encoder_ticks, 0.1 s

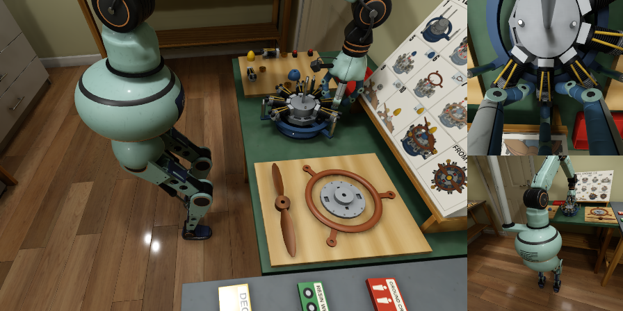R joints 17 41 84 1 49 -78, 519 -169 869, -5 -1 -100, 49 87 -4, 38, tips 0 -27 146, 23 14 146, -24 14 146. Torso joints 269. Base. Camera 194 -765 1342, 3 67 -74, 100 -8 -4
2238,2516,3008,2061,2610,1158,38,0,-27,146,23,14,146,-24,14,146,269,0,0,2048

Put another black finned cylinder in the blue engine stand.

2239,2509,3009,2061,2616,1158,39,0,-27,146,23,14,146,-23,14,147,269,0,0,2048
